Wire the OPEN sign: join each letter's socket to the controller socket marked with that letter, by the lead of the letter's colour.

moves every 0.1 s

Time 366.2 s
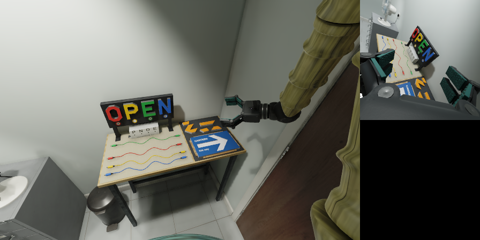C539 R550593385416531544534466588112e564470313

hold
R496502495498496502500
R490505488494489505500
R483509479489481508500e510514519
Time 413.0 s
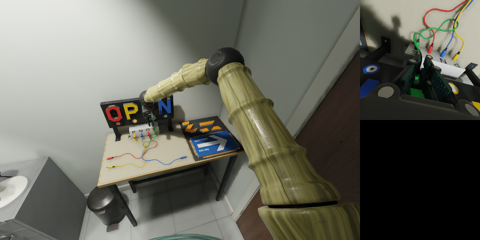C539 R449655442493596527403500474011e535537364

R500499497
hold
hold
R500499499
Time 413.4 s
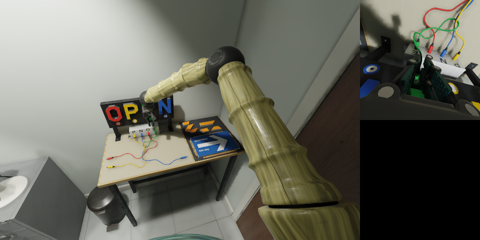C539 R449655442492596527403500474011e535536364

hold
hold
hold
R500500500
hold
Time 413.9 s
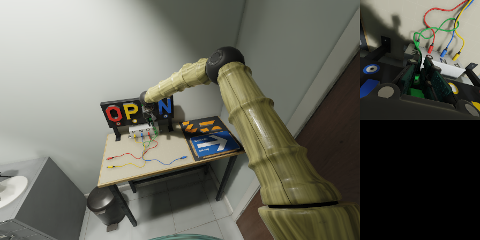C539 R449655442492596527403500474011e535536364

hold
hold
R500500500500500500518
hold
hold
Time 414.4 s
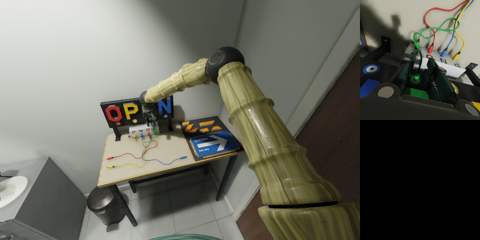C539 R449655442492596527403500474030e535536364

hold
R500497497
R501487491
R504476482499502501500
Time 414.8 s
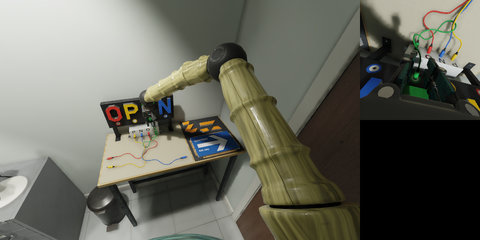C539 R450652440492596527403499475029e535534363

R513472469496509508500
R522477460493517515500e546467490
R529494459491523519500e553478492
R532512461489525520500
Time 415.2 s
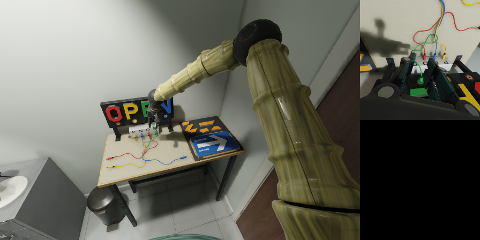C538 R459646423477595522403476503029e551520359

R531521464489527519500
R530522465489529516500
R530522464488530511500
R530522465488531505500
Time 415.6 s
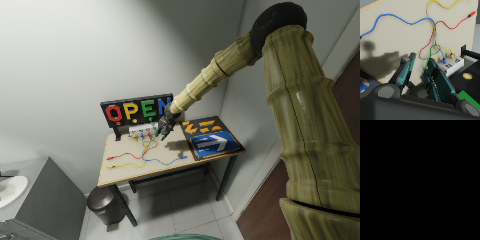C539 R473655408466592520422461549029e559512354

R531522467488532498500
R530522468487531493500
R530523468486529488500e459491491
R531526470486527485500e462500496
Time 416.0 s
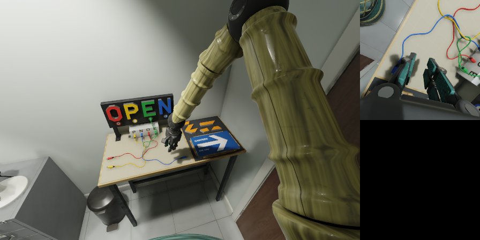C538 R487665394485598513451481585029e541503348

R528531476487524485500e466512503
R521533484489520487500e473521509
R513529493493512491500
R506522499496504496500
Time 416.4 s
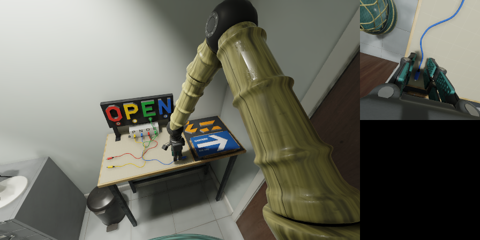C539 R495678388503600502472499596029e529510350

R503511500
R501503500500500499500
hold
hold
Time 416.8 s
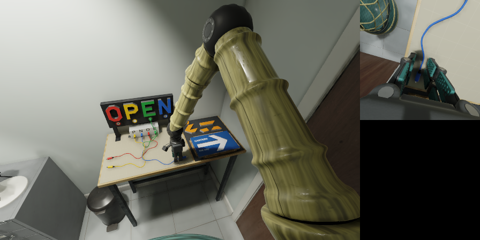C539 R496680388504600501472500596029e528513352

R503506504
R507513507500499501500
R507513506
R506509504
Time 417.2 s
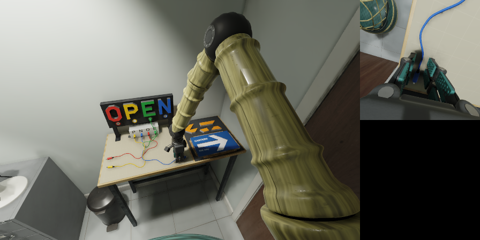C539 R498684390503600501471500596029e529516354

R503505501
R501501500500500499470
hold
hold
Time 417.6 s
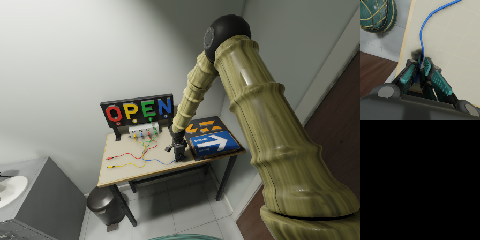C539 R499685391503600501471500596012e529517355

hold
hold
hold
R500487500501498501500
R499474503503494501500e508478489
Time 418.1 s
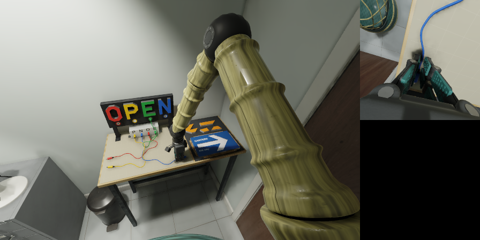C539 R499683390503600502470499595011e530515353

R493467514507484502500e507476487
R487467527511474503500e507479488
R484473535511469502500e514489495
R485481536509467501500e523500504
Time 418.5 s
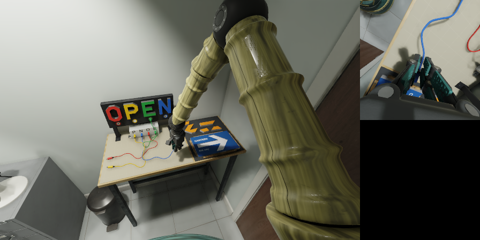C538 R494670401497599515439486578011e535507350

R486485536507467499500e532509511
R486485535505467497500e536516514
R485485534503467494500e532520514
R485485535503467492500e524521513
